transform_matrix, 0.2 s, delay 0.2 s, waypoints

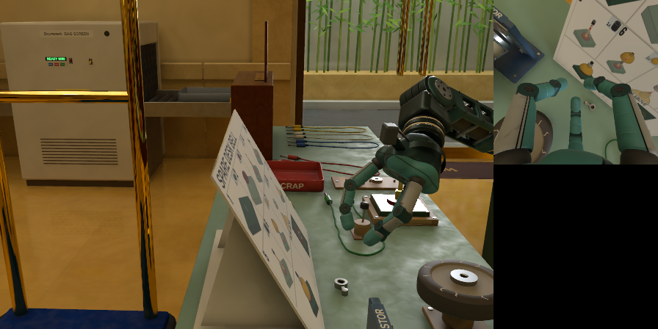R 543 -230 1025, 54 -34 -77, -70 -70 -17, 31, tips 0 -24 152, 21 12 152, -21 12 152. Base. Camera 1176 -36 1323, -81 -51 -29, -53 85 0
matrix: 0.476 -0.696 0.538 0.543 -0.629 -0.697 -0.344 -0.230 0.614 -0.174 -0.770 1.025; gripper: 0.031; thumb: 0.000 -0.024 0.152; index: 0.021 0.012 0.152; middle: -0.021 0.012 0.152
base: 0.000 0.000 0.000

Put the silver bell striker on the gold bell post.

matrix: 0.658 -0.236 0.715 0.527 0.146 -0.892 -0.429 -0.252 0.738 0.387 -0.553 1.015
base: 0.001 0.000 0.000
